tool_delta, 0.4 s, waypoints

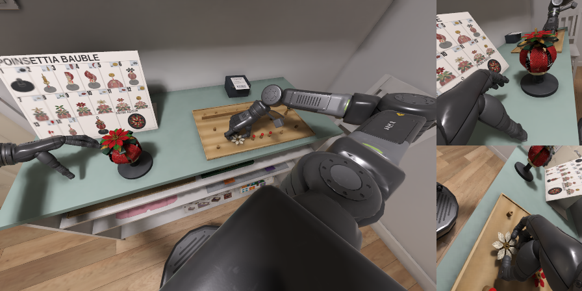R 114 486 402, 0 100 1, -98 0 -22, 22, tips 16 20 107, 17 72 107, 6 44 69, -10 41 62, -21 40 56. L -414 445 249, 53 85 -1, -46 29 -84, 96, tips 15 12 123, 21 -106 124, 4 -106 125, -13 -107 122, -28 -104 102. Base. Head -43 49. Camera 1306, 6 80 60, 100 -7 0

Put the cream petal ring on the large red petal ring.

R499500491500500500497t500502499i500497500m500500500r500501500l500501499 L500500500 B500500500
